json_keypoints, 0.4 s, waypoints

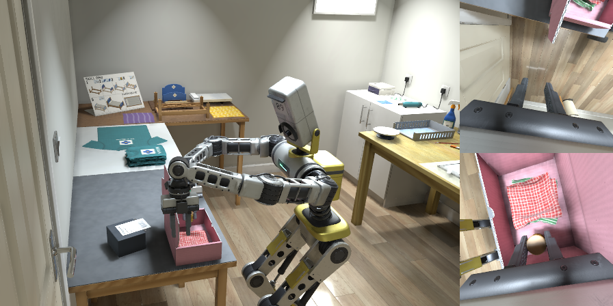R 497 -11 77, -1 38 -93, 100 1 0, 33. L 588 322 227, 0 18 -98, -100 -1 0, 34. Base. Camera 772 1433 955, -27 -89 -38, -96 27 4
{"right": {"points": [497.9, -56.3, 187.9, 471.0, -11.2, 76.8, 523.7, -10.8, 76.7]}, "left": {"points": [588.0, 301.4, 345.0, 560.6, 322.2, 226.9, 614.7, 322.7, 226.8]}, "base": [0.0, 0.0, 0.000]}

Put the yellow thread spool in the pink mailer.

{"right": {"points": [502.3, -55.9, 145.1, 479.9, -10.7, 34.0, 524.2, -10.5, 34.0]}, "left": {"points": [588.0, 301.5, 344.9, 560.5, 322.3, 226.8, 614.6, 322.8, 226.7]}, "base": [-0.1, 0.0, 0.000]}
